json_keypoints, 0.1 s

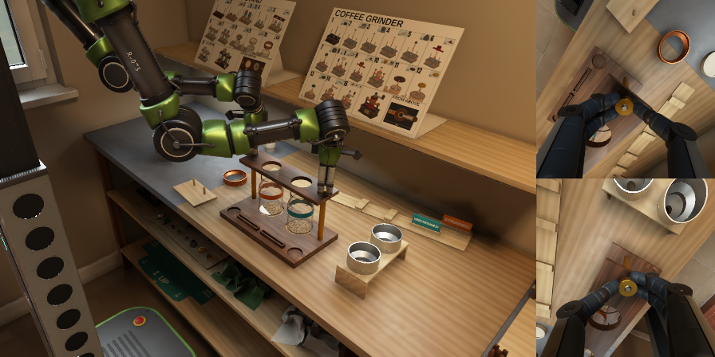R 513 -460 1020, -1 0 -100, -82 -57 1, 16, tips 0 -16 145, 12 15 146, -12 19 147. L 511 -168 1021, -1 1 -100, 82 57 -1, 17, tips 0 17 144, 12 -16 146, -12 -16 146. Base. Camera -248 -1043 1623, 58 62 -52, 73 -68 0
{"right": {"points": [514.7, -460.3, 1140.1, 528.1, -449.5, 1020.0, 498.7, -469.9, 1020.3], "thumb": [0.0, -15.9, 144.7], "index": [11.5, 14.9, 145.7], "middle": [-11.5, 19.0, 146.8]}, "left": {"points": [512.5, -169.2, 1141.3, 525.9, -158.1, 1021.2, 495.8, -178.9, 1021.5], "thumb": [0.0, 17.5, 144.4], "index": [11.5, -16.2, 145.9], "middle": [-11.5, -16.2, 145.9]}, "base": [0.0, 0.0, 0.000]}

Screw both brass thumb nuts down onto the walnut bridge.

{"right": {"points": [512.4, -460.5, 1141.0, 522.6, -459.2, 1021.0, 502.2, -461.3, 1021.0], "thumb": [0.0, -4.0, 139.7], "index": [11.5, 8.1, 142.7], "middle": [-11.5, 6.1, 141.8]}, "left": {"points": [511.0, -169.4, 1142.4, 521.7, -168.9, 1022.4, 500.0, -168.8, 1022.5], "thumb": [0.0, 5.5, 140.3], "index": [11.5, -7.7, 142.8], "middle": [-11.5, -7.5, 142.9]}}
